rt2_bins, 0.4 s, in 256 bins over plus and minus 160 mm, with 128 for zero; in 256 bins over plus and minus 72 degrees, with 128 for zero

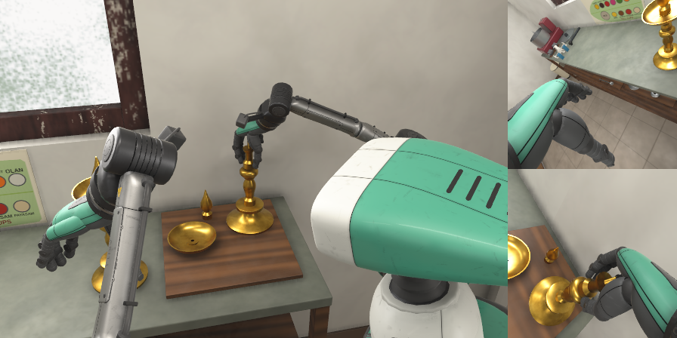R 527 -465 988, -2 -1 -100, 88 -48 -2, 31, tips 13 24 124, 24 70 125, 7 71 125, -10 40 63, -22 39 56. L 519 133 1138, 0 0 -100, -100 0 0, 96, tips 15 12 123, 21 -106 124, 4 -106 125, -13 -107 122, -28 -104 102. Base. Camera 143 514 1568, 31 -81 -50, -94 -35 -1

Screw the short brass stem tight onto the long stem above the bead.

0 127 129 127 129 128 212 177 129 130 128 128 127 128 128 126 128 128 128 131 128 128 131 128 128 128 128 128 128 0 128 128 128 128 128 128 128 128 128 128 128 128 128 128 128 128 128 128
